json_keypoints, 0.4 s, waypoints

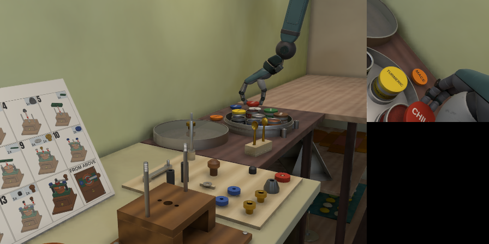R 591 56 943, 0 -1 -100, 100 9 0, 45, tips 15 16 124, 24 77 125, 6 77 125. Base. Camera 160 1484 1250, 45 -86 -26, -89 -46 -1
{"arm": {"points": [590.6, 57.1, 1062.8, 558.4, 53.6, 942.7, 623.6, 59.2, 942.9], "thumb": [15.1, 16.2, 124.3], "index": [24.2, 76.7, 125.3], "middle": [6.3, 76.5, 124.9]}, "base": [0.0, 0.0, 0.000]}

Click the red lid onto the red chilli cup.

{"arm": {"points": [586.6, 74.7, 1055.6, 560.9, 71.7, 935.7, 611.4, 77.4, 935.5], "thumb": [16.4, 38.6, 119.2], "index": [23.0, 63.6, 123.2], "middle": [6.1, 64.4, 121.9]}, "base": [-0.1, 0.0, 0.000]}
